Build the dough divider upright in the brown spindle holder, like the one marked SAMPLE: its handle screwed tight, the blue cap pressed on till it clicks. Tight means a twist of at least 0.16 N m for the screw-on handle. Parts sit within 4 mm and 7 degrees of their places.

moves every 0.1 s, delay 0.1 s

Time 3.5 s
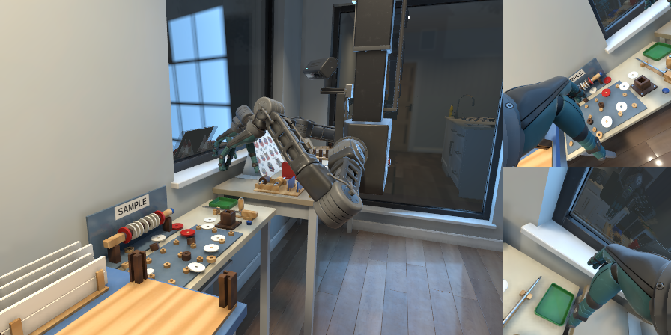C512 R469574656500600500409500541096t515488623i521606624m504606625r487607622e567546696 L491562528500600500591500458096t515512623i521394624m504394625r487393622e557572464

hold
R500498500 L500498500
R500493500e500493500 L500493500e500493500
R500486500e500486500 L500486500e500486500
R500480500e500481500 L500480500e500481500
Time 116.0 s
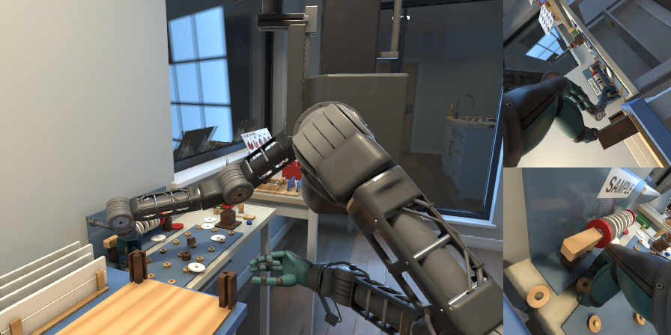C512 R398635505491599490505510599019t515523625i515570625m506544574r490540566e488571511 L504607438400503494506499400045t515483624i524423626m507423625r490460566e570573333

Rt500501500i500499500
R500499500t501506498i501493498m500500499
R499493500t501512497i502488497m500500497r500500497
R499483501t501516495i502484495
R501469505t501516496m500500497r500500497
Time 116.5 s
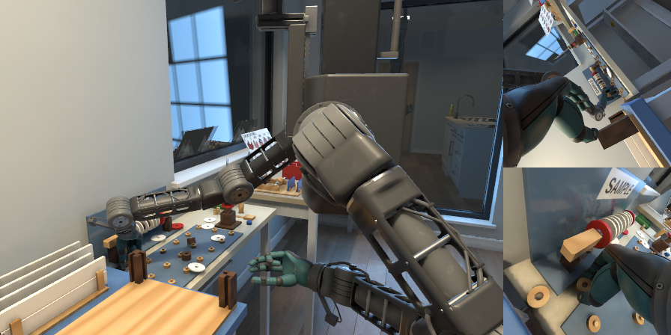C512 R398634505491599490505510599015t515525624i516567625m506544573r490540565e488571511 L504607438400503494506499400045t515483624i524423626m507423625r490460566e570573333

R507460510500499500500m500500497r500500497
R517461519500494501500i502485496m500500497e516509538
R527467529499490502500m500500497r500500497e527513550
R533473535499489502500e533512553
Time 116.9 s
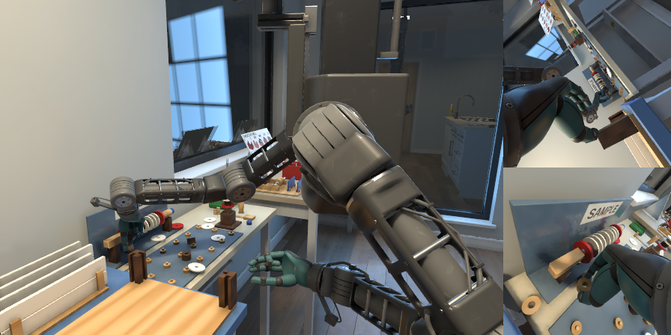C512 R401619509490599490501511599015t515525624i515566625m506544569r490540561e491573521 L504607438400502494506499400045t515483624i524423626m507423625r490460566e570573333

R534475536500489502500m500500497r500501497
R533475536500489502500
R532475536499489502500m500500497r500501498
R532475537499489502500
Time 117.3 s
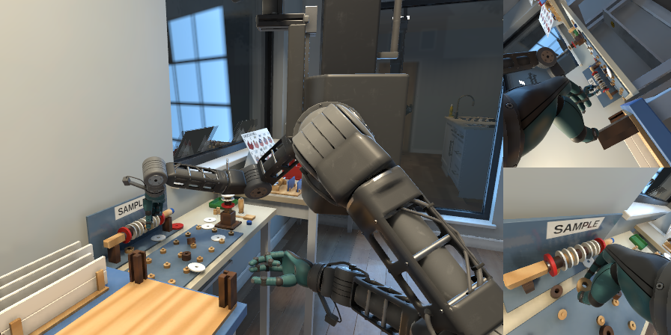C512 R415607524488598487484511598015t515525624i515567625m506544566r490541558e507576542 L504607438400503494506499400045t515483624i524423626m507423625r490460566e570573333

R533475537500489502500m500501498r500501499
R533475536500489502500
R532475536499489502500e542479540
R532475536499489502500e545473539
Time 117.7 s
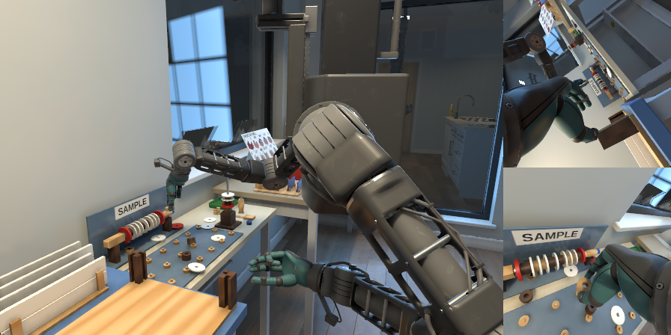C512 R430597539487598485468510594015t515525624i515567625m506545563r490542556e525573559 L504607438400503494506499400045t515483624i524423626m507423625r490460566e570573333

R532475536499490502500
R531476534499490502500
R529477532499490502500
R526478529500491502500e543476513
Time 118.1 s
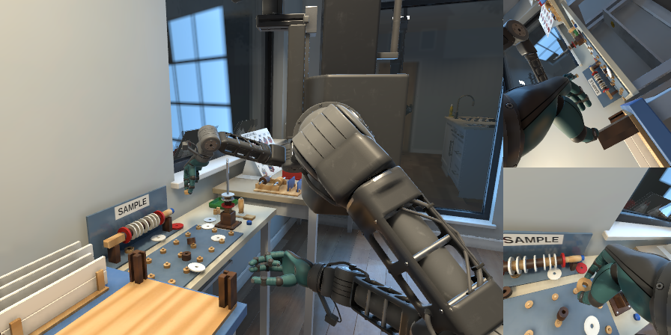C512 R444586554486597482453510588015t515525624i515567625m506545563r490542556e546560574 L504607438400503494506499400045t515483624i524423626m507423625r490460566e570573333

R524479527500491502500e536504496
R525480527499491502500e533519487
R528478532499491502500
R531475536500490502500
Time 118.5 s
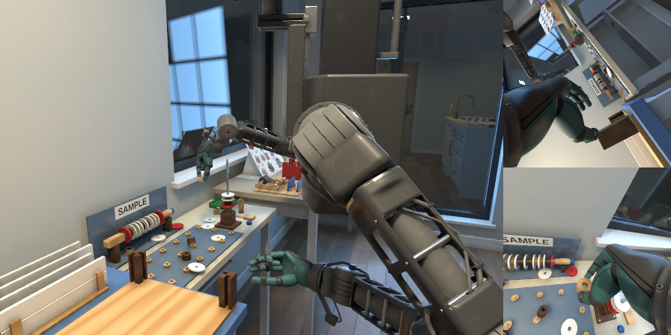C512 R456577566485597479441508580015t515525624i515567625m506545563r490542556e563558574 L504607438400502494506499400045t515483624i524423626m507423625r490460566e570573333

R533474538500490502500
R533475538500489502500
R531476538500488503500
R530477539500488503500
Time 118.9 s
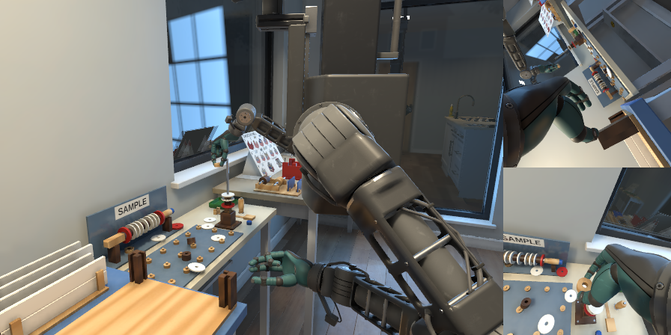C512 R470566581485596476429506570015t515525624i515567625m506545563r490542556e573564568 L504607438400503494506499400045t515483624i524423626m507423625r490460566e570573333

R529480541500487503500
R524486542500487503500
R511501540499487503500
R497513532500488502500
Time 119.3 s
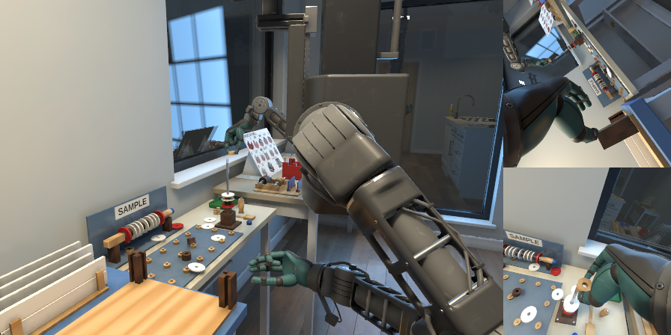C512 R483558598485595473417503555015t515525624i515567625m506545563r490542556e575566566 L504607438400503494506499400045t515483624i524423626m507423625r490460566e570573333

R489510511500490502500
R489501493500493502500
R493498490
Re502496502
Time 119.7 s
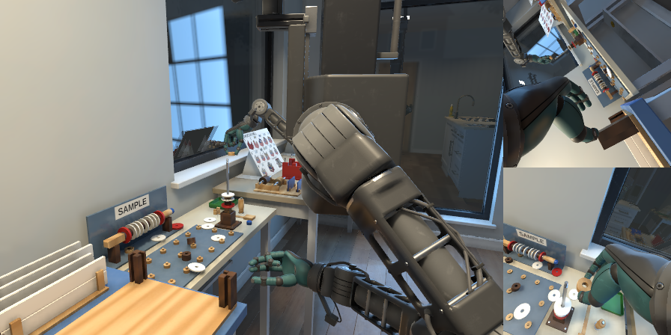C512 R480561604486594470409500542015t515525624i515567625m506545563r490542556e572564568 L504607438400503494506499400045t515483624i524423626m507423625r490460566e570573333

hold
hold
R496501490
R493502481
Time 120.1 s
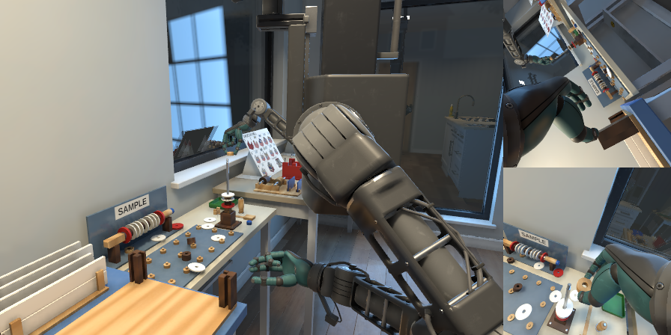C512 R480561603486594470409500542015t515525624i515567625m506545563r490542556e573563568 L504607438400503494506499400045t515483624i524423626m507423625r490460566e570573333

R493504482
R496506489
R498508495t503516496r500501499
R499512498500499500500
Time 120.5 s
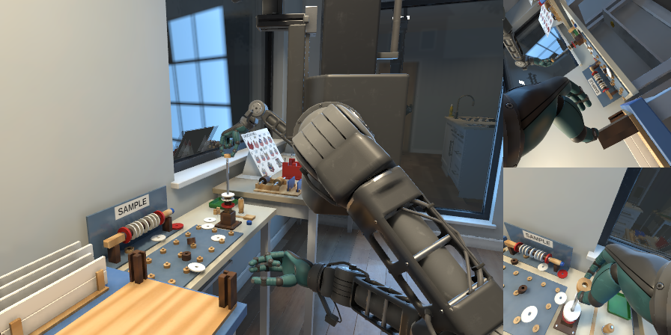C512 R477562597486594470409500542015t515525624i515567625m506545563r490542556e573565567 L504607438400503494506499400045t515483624i524423626m507423625r490460566e570573333

R500517499
R500522500
R500532501
R500542501
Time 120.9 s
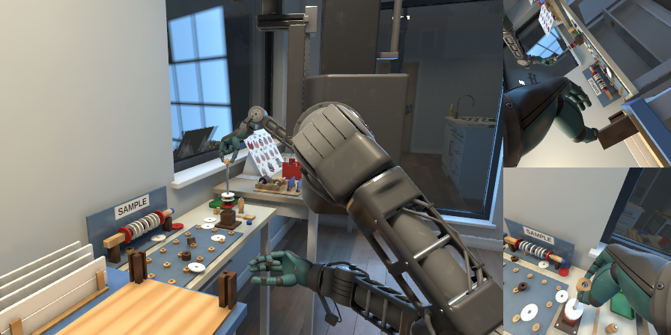C512 R477569596486594470409500541015t516526624i515567625m506545563r490543555e574568564 L504607438400503494506499400045t515483624i524423626m507423625r490460566e570573333

R501546500
R500546499
R500543500
R500539501
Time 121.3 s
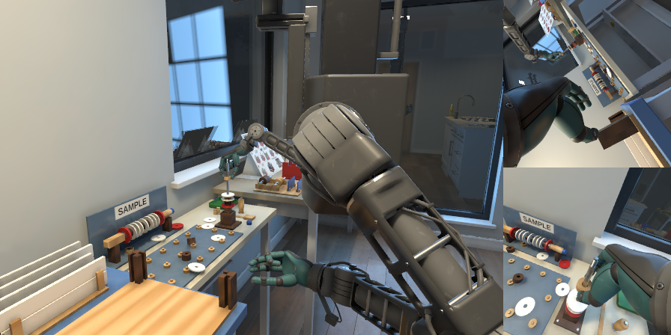C512 R477588596487594470409500541015t516526624i515567625m506545563r490543555e577574558 L504607438400503494506499400045t515483624i524423626m507423625r490460566e570573333

R500528500t501515496
R500517500
R500507500
hold
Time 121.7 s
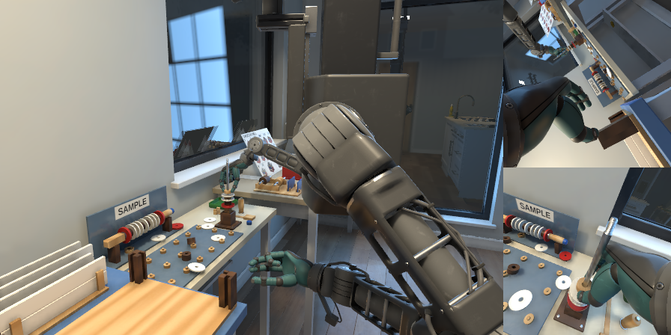C512 R477601596486594470409500541015t516526624i515567625m506545563r490543555e578577554 L504607438400503494506499400045t515483624i524423626m507423625r490460566e570573333

R500500500
hold
Rt500511498i501488497
Rt500504499i500496499
Rt500499500i500501500
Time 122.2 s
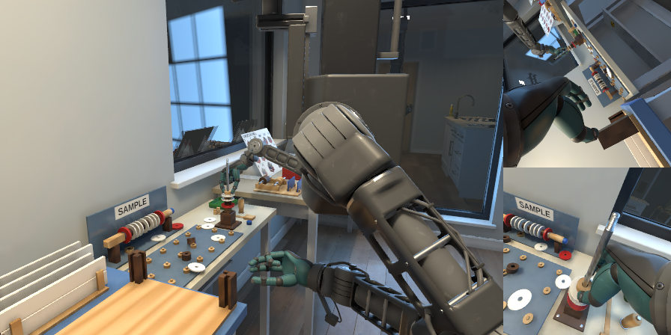C512 R477601596486594470409500541015t516525624i515567625m506545563r490543555e578578554 L504607438400503494506499400045t515483624i524423626m507423625r490460566e570573333

Rt500497500i500503500
R501499501t500495500i500505500
R503492506t500486500i501515500m500499505r500498504
R507485512t500489500i501512500m500498507r500497506
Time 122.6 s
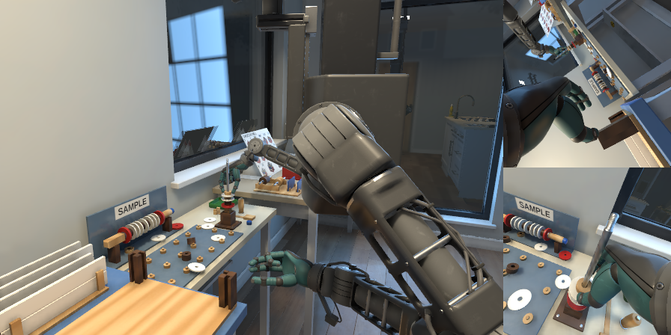C512 R477601597486594470409500541022t515521624i515571625m506545563r490543555e578578554 L504607438400503494506499400045t515483624i524423626m507423625r490460566e570573333

R518484514500500501500t500493500i500508500m500499507r500498508
R530489510499499501500m500500506
R533499489499497502500r500500504
R528507468498496503500m500500503
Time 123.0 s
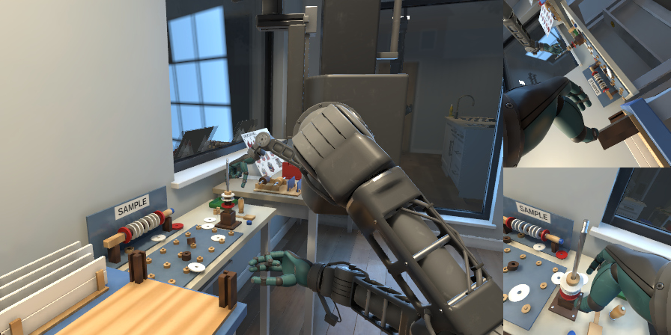C512 R486595601485594470408499540036t515512624i515582625m506543572r490541564e581576554 L504607438400503494506499400045t515483624i524423626m507423625r490460566e570573333

R515513454498496503500r500500502e524510467
R502514450498496503500
R492514451497496503500
R487515451497496503500
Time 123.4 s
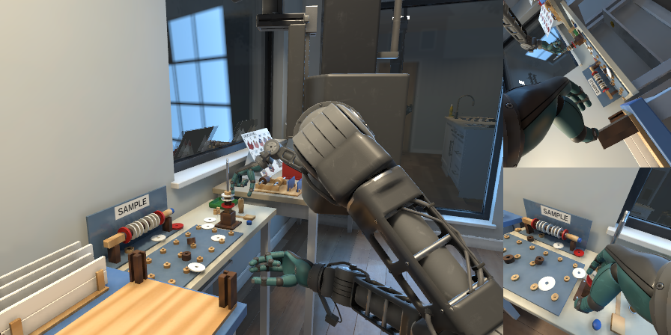C512 R491600581483593467406495535036t515511624i515582625m506543574r490541566e590581540 L504607438400503494506499400045t515483624i524423626m507423625r490460566e570573333

R484515451497496503500
R483515452498496503500
R482514453498496503500
R482514452498496503500
